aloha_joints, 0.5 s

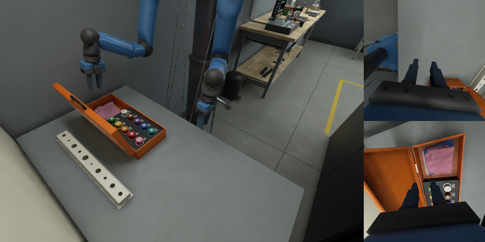R joints -2 9 111 0 -107 -88, 517 -201 216, 22 0 -98, -98 1 -22, 32. L joints 24 -21 128 3 -100 -114, 310 306 142, 14 0 -99, 99 0 14, 32. Torso joints 845. Base. Camera 831 585 701, -58 -44 -69, -63 77 4
[0.427, -0.366, 2.231, 0.058, -1.740, -1.985, 0.34, -0.037, 0.160, 1.935, -0.008, -1.873, -1.532, 0.34, 0.845, 0.000, 0.000, 0.000]

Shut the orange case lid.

[0.427, -0.366, 2.231, 0.058, -1.740, -1.986, 0.34, -0.152, 0.248, 1.958, -0.056, -1.897, -1.441, 0.31, 0.845, 0.000, 0.000, 0.000]
